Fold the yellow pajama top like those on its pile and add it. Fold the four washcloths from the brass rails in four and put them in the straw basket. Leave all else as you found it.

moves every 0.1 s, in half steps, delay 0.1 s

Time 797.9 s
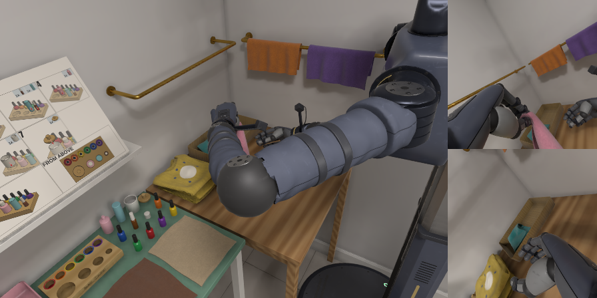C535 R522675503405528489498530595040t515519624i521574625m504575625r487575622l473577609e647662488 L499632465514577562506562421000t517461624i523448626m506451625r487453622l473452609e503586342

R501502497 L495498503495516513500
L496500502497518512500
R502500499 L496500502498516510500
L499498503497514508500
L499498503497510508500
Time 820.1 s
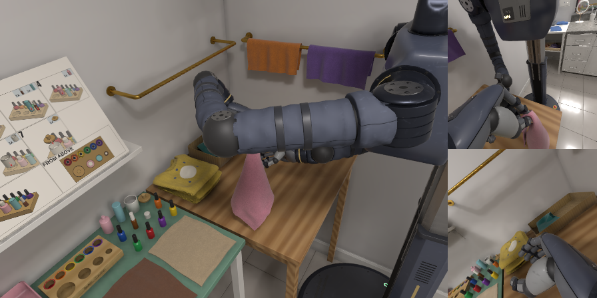C535 R517677471411529466464501593040t515519624i521574625m504575625r487575622l473577609e646663486 L511638443508591459402500481000t517461624i522448626m503454624r487453622l473452609e494591385

hold
hold
hold
hold
hold
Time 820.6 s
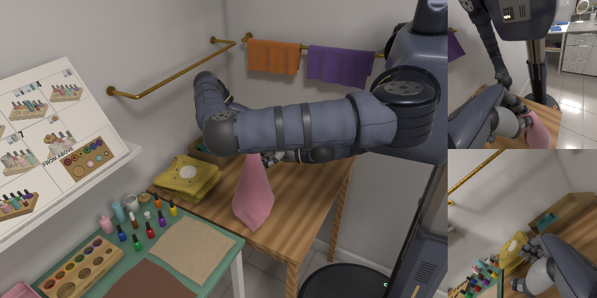C535 R517677471411529466464501593040t515519624i521574625m504575625r487575622l473577609e646663486 L511638443508591459402500481000t517461624i522448626m503454624r487453622l473452609e494591385

hold
hold
hold
hold
hold
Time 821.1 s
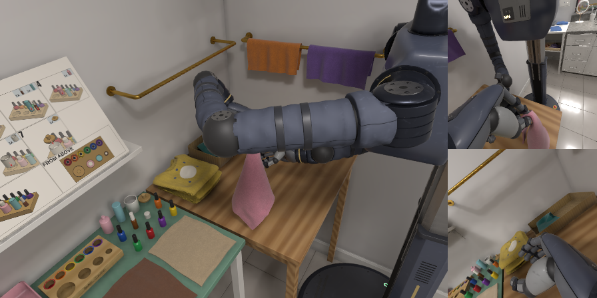C535 R517677471411529466464501593040t515519625i521574625m504575625r487575622l473577609e646663486 L511638443508591459402500481000t517461624i522448626m503454624r487453622l473452609e494591385

hold
hold
hold
hold
hold
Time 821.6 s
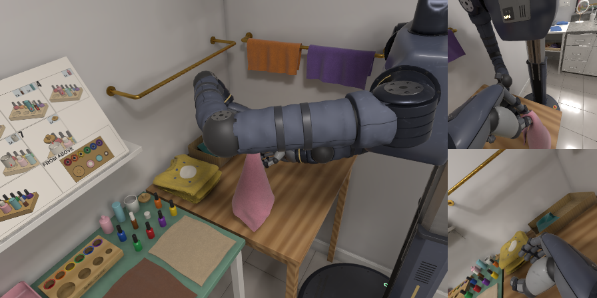C535 R517677471411529466464501593040t515519624i521574625m504575625r487575622l473577609e646663486 L511638443508591459402500481000t517461624i522448626m503454624r487453622l473452609e494591385

hold
hold
hold
hold
hold
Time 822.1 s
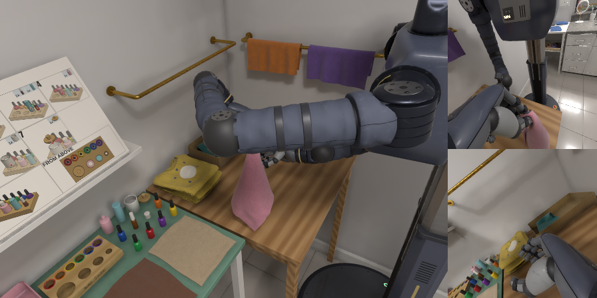C535 R517677471411529466464501593040t515519624i521574625m504575625r487575622l473577609e646663486 L511638443508591459402500481000t517461624i522448626m503454624r487453622l473452609e494591385

hold
hold
hold
hold
hold
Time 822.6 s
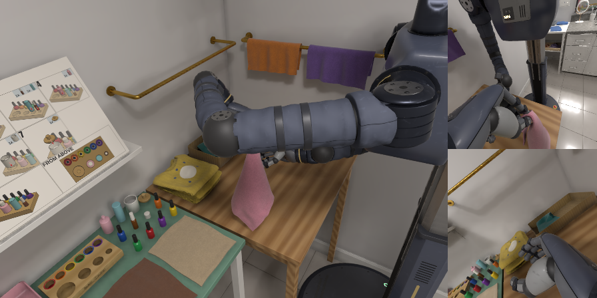C535 R517677471411529466464501593040t515519625i521574625m504575625r487575622l473577609e646663486 L511638443508591459402500481000t517461624i522448626m503454624r487453622l473452609e494591385

hold
hold
hold
hold
hold
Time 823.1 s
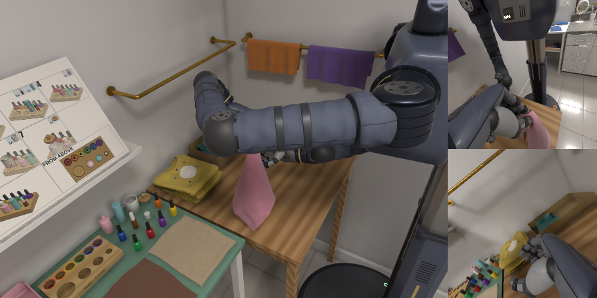C535 R517677471411529466464501593040t515519625i521574625m504575625r487575622l473577609e646663486 L511638443508591459402500481000t517461624i522448626m503454624r487453622l473452609e494591385

hold
hold
hold
hold
hold
